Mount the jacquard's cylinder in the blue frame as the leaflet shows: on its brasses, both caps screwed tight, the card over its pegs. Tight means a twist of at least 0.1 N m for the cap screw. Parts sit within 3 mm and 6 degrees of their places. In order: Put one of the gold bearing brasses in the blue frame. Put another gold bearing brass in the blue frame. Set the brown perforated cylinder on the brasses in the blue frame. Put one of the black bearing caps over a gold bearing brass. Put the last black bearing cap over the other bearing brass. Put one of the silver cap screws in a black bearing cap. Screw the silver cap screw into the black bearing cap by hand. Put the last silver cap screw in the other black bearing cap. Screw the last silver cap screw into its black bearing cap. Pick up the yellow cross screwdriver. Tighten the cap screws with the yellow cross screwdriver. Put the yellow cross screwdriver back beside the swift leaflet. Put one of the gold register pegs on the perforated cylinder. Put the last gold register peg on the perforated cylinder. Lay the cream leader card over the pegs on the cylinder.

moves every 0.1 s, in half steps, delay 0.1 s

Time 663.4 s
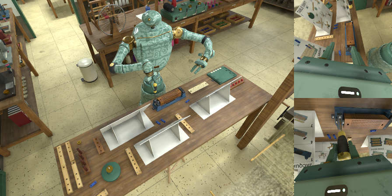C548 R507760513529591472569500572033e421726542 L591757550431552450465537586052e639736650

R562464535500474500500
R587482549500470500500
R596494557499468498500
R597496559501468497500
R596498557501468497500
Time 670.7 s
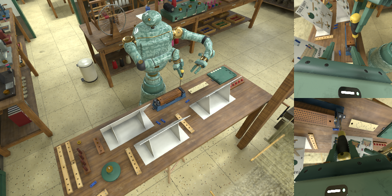C548 R568758550536591479555498583033e480723543 L591757551431552450465537586052e639736650

R475496489536532491500
R471498489540534488500
R471498489541536487500
R471498489541536487500
R470498488541536487500
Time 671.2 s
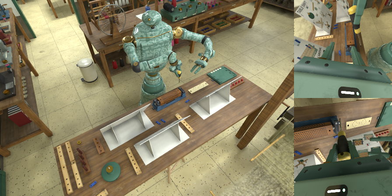C548 R562757547541591499574467558033e471725540 L591757551431552450465537586052e639736650

R470498488541536487500
R470498488541536487500
R471496487541536487500
R471496487541536487500
R473496486541536487500
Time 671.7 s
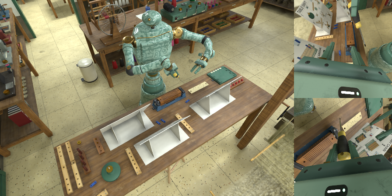C548 R554756543554583516582444515033e457732539 L591757551431552450465537586052e639736650

R473496486541536487500
R472496484541536487500 L496496500
R469494483543536486500 L480478498
R471494482541536487500e449534520 L458458495502500499500
R471494482541536487500 L437444491501500497500
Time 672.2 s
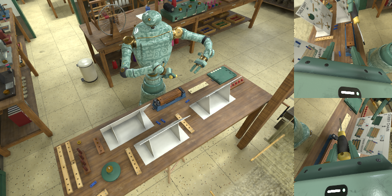C548 R547755539570567525571439466033e443739541 L588754550431552450465537586052e639736649

R471494482541536487500 L426442488501500497500
R471496482541536487500 L424454484
R472496479541536487500 L425470483
R474496483537532488500 L424486482500498500500
R477494484532528488500 L424496482
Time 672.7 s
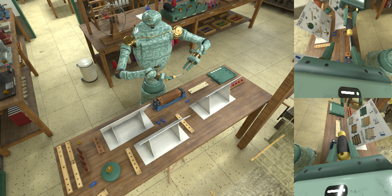C548 R540754534584550522548453426033e430746547 L569743546432553450466537587052e638737637

R484496488524520493500 L426502481
R490496494516512495500 L433504481
R496498498 L450504485
R497500499502502499500 L467502491
L485500497
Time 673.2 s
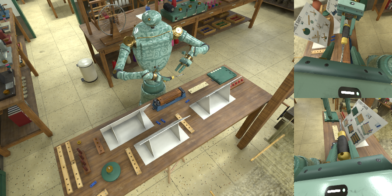C548 R536753531589542518535464414033e424748550 L553744542432553450466537586052e632742623

hold
R501498502
hold
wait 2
L487516494
L476530486
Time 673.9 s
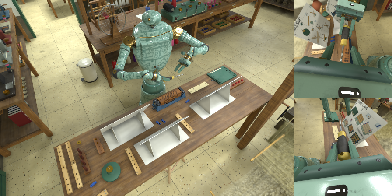C548 R537753531589542518535464414033e424748550 L552744541432553450466537586052e631742621

L472536484
L475530485501500497500
L478524485
L479518487
L482516489
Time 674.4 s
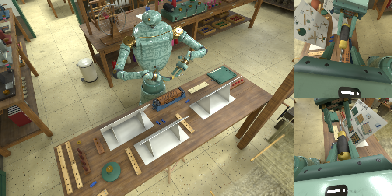C548 R537753531589542518535464414033e424748550 L546751537432554450466537587052e627746617

L488512491
L493504495
L497500499
hold
L501500502500500500460
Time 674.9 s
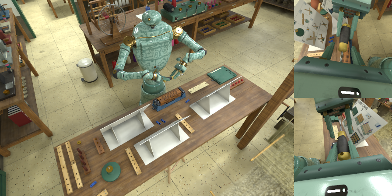C548 R537753531589542518535464414033e424748550 L543754535432554450466537586052e625748615

L501498502500500500460
L498498501500500500468
L498498501
hold
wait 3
R501500502500500500525
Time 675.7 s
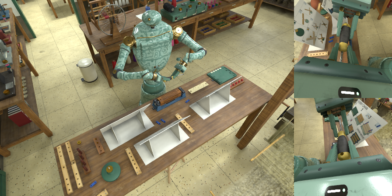C548 R536753531589542518535464414033e424748550 L543754535432554450466537586026e625748615

hold
hold
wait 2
R498498501
R485490497
R459476494
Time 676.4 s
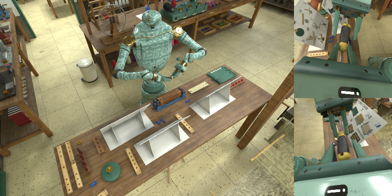C548 R537753531589542518535464414058e424748550 L543754535432554450466537587026e625748615

R438468490498500501500
R428468488495498503500
R425474486486492513500 L517494506498498504500
R422482485471482526500 L548488514496494509500
R422488485459474538500 L577480525496488516500
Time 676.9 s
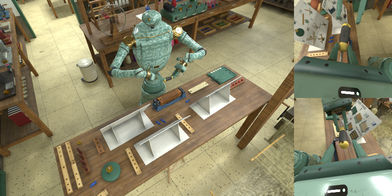C548 R522747529587546518538461416058e413742552 L544754535432553450465537586026e626748616

R421492484455472542500 L596474530493486520500
R417494481454472545500 L604472532492484521500
R414494480454472545500 L606472531490484522500
R413492479453472543500 L606472531490484522500e523480603
R413490479453472543500 L609472532492484521500e515478598
